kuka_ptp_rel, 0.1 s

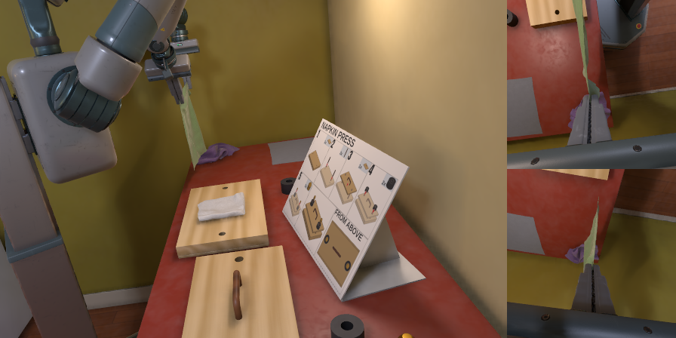R joints 139 11 -117 140 -117 32 90, 405 101 339, 31 53 -79, -86 51 0, 2. L joints 105 56 -85 108 110 -100 -66, 530 307 341, -7 -11 -99, -86 52 0, 2. Torso joints 749. Base. Camera -74 -1126 565, 47 80 -36, 83 -54 -14

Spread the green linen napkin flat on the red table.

R: GRIP(0.0)
L: GRIP(0.0)
